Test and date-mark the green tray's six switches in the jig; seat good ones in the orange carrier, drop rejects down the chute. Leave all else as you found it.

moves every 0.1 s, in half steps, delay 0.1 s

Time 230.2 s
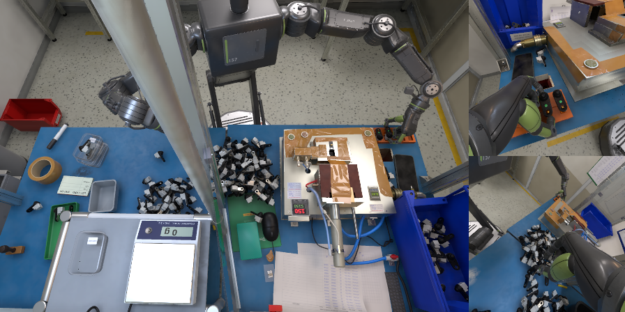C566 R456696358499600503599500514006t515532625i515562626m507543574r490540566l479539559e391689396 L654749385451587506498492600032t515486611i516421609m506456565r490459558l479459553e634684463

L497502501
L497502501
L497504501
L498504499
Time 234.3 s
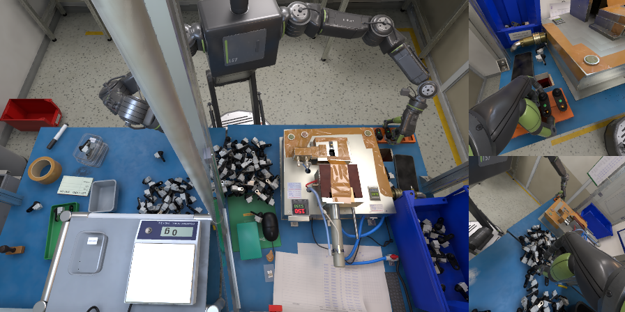C566 R456696358499600503599500515006t515532625i515562626m507543574r490540566l479539559e391689395 L653750385457590506497492600031t515485611i516422609m506456565r490459558l479459553e635686466

L499498502
Lm500499499r500499499l500499499
Lt501497497i501503498
Lt501497496
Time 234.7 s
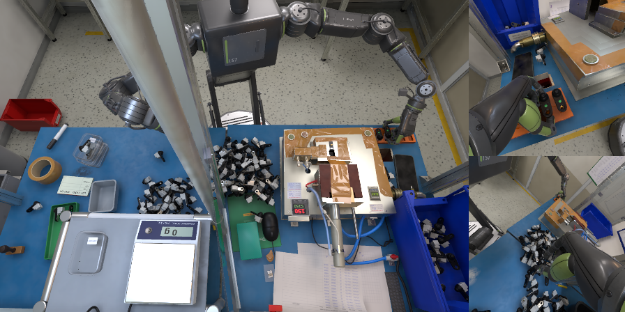C566 R456696358499600503599500515006t515532625i515562626m507543574r490540566l479539559e391689395 L653750385459591506497492600028t515483610i516424609m506456565r490458558l478459552e635686467

hold
Lt500498498i500502499
Lt500496498i500503499
hold
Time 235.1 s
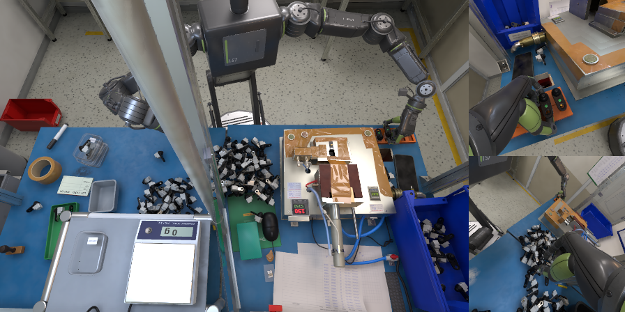C566 R456696358499600503599500515006t515532625i515562626m507543574r490540566l479539559e391689395 L653750385459591506497492600024t516480607i517427607m506455564r490458557l478458552e635686467

Li500502500
Lt501498500i500502501m500500501r500500501l501501501
Lt501499500i500502500m500500502
Lt501498500i501503500
